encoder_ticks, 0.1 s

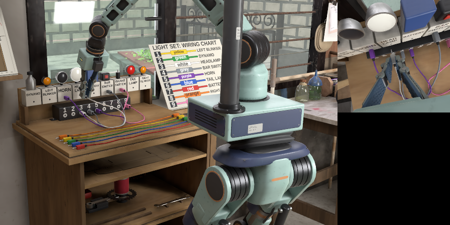R joints -29 40 9 93 -34 28 52, 582 331 121, 41 8 -91, 17 -98 -1, 12. Torso joints 362. Camera -1146 883 530, 85 -45 -26, -46 -89 1
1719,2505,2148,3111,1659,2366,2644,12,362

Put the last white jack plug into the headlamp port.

1718,2517,2142,3102,1657,2358,2646,0,362
